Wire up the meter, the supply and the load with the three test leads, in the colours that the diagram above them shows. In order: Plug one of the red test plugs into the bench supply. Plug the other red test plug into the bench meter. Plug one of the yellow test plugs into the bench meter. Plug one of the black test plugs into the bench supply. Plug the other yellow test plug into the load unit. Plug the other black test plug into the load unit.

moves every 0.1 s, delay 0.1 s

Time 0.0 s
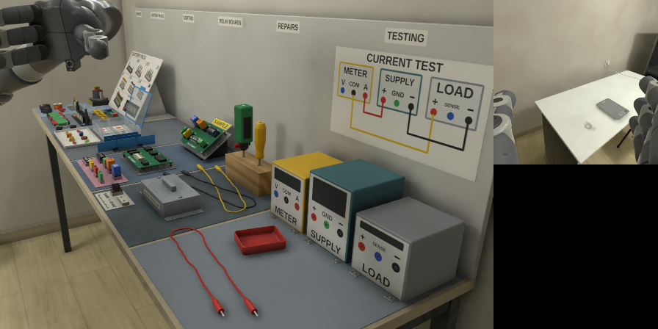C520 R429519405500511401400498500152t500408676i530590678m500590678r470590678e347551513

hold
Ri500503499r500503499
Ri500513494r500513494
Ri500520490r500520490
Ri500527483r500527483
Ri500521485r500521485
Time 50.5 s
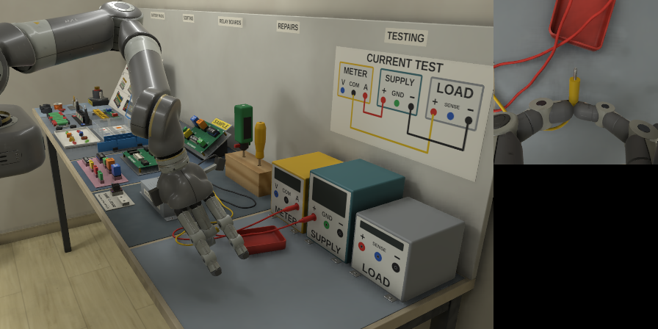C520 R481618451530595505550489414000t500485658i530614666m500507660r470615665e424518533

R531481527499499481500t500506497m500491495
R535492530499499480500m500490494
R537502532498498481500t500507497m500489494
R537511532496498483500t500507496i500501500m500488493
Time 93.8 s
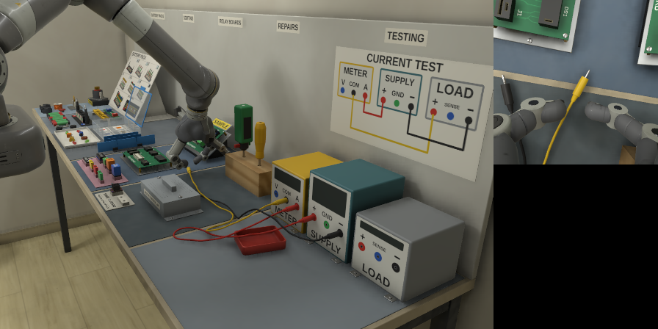C520 R460622569485595526578496562021t500477658i530624657m500521660r470624657e397492536

R499513502495500495500e484515509
R500511501e493510505
R499509501
R499506500
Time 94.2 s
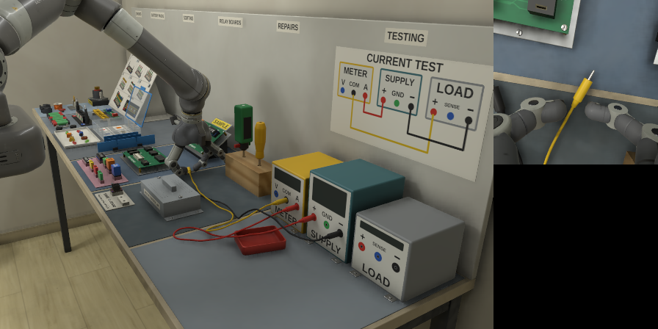C520 R459628570492598518578495562021t500477658i530624657m500521660r470624657e390498540

R499504500
hold
Rt500499501
Rt500503501m500495500
Rt500504501
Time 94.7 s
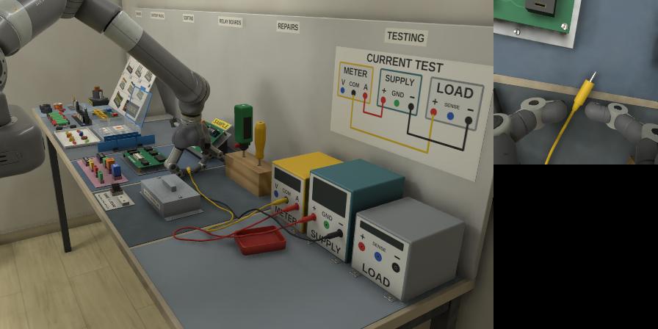C520 R459629570492598518578495562021t500477657i530624657m500521660r470624657e390499540

Rm500495500
R501502501t500504501m500495500
Rm500495500
Rt500503501m500495500
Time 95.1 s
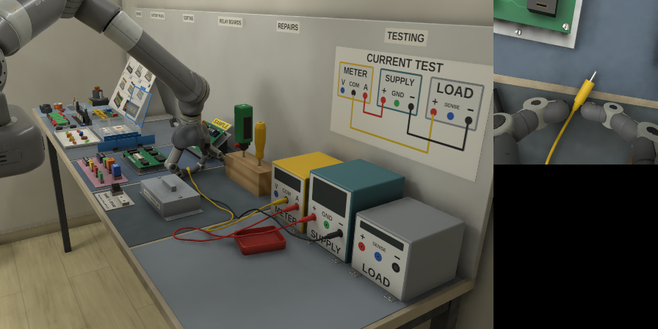C520 R459629569492598518578495562013t500480657i530624657m500516660r470624657e390499540

Rt500504500m500495500
Rt500504500m500495500
Rt500504500m500494500
Rt500504501m500495500
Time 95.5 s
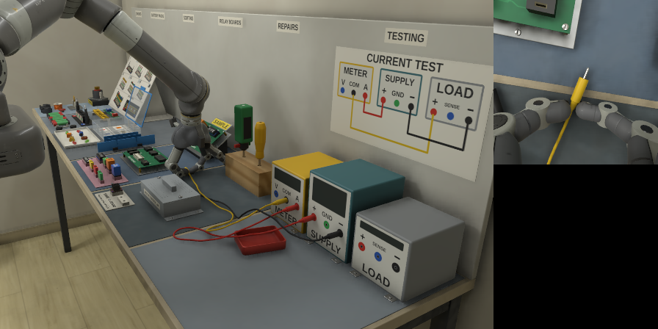C520 R459629570492598518578495562004t500482658i530624657m500510660r470624657e390499540

Rt500502499m500495497
Rt500503498i500497503m500494496r500497503
Ri500496504r500495504
Rt500503499m500494497r500495505
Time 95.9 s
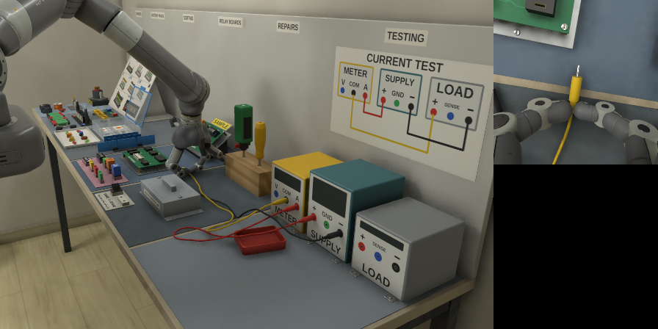C520 R459629570492598518578495562000t500484657i530624657m500507660r470624657e390499540

Rt500504499r500495504
Rm500493497r500496503
Rt500505499i500498501m500492496
Rt500505498m500492495r500496503
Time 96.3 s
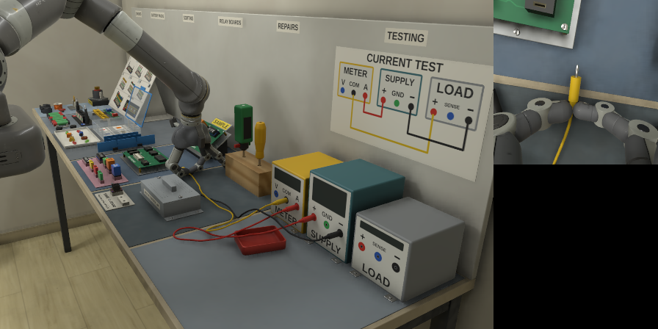C520 R459629570492598518578495562000t500484657i530621661m500507660r470619662e390499540

R500500500t500506498i500497502m500491495r500495504
R499497498i500494504m500490494r500495504
R497491493t500507497i500494505m500489494r500494504
R494486486i500495504m500488493
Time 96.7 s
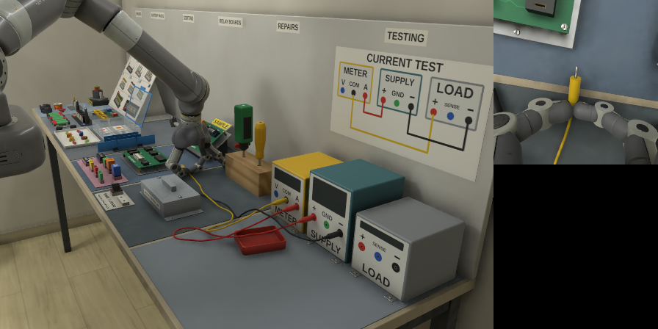C520 R459629570492598518578495562000t500485657i530616663m500506660r470616664e390498540

R494482475501502501500t500508496i500495503r500496503
R497481465502504503500i500495503m500487492r500493504
R503481457505507505500t500509495i500493504m500486491r500492505e516475484
R509483453507511507500i500493504m500485491r500493504
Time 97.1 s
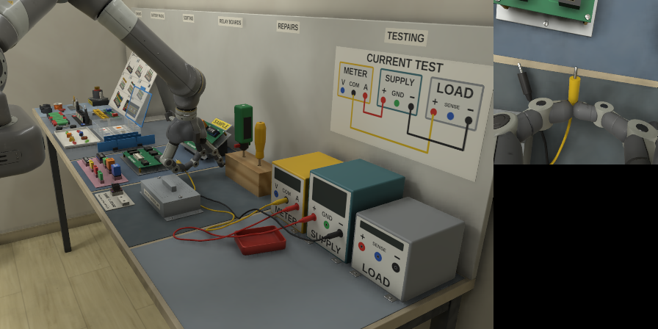C520 R457621559491598520580495560000t500485658i530609668m500506660r470609669e390488536

R514486452509514509500t500510495m500484490
R518488451511516509500i500498501r500499501
R521489451512517508500t500511494i500501500m500483489r500501500e548490474
R523490452513518508500i500502499m500482488r500501499e549495472
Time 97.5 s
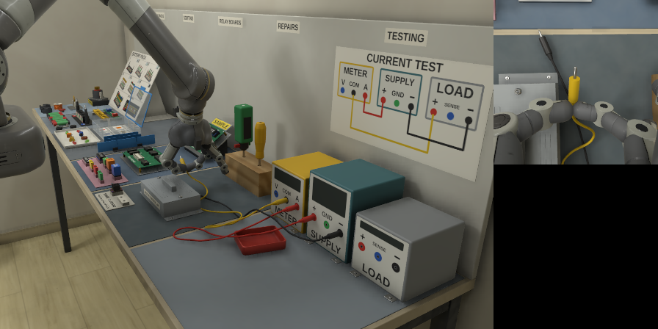C520 R462615538487592536591497542000t500485658i530603672m500506661r470603672e405478525

R524491454513518507500t500512493m500481487r500501499e549498469
R525492454512517505500
R525493455510517504500m500480486
R526494455507518503500t500513492i500499501m500479485r500499501
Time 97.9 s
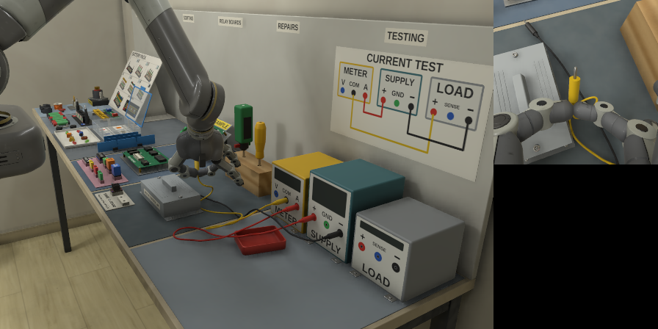C520 R473610518491582557599500515000t500485658i530605671m500506661r470604671e426477512

R527494456504518503500t500512493i500495503m500481487r500495503e526504477
R526494457502517502500t500509495i500493504m500485491r500493504e521505481
R527495458501517502500e519505481
R528496458501517502500t500511494i500496502m500482488r500496502e518506482
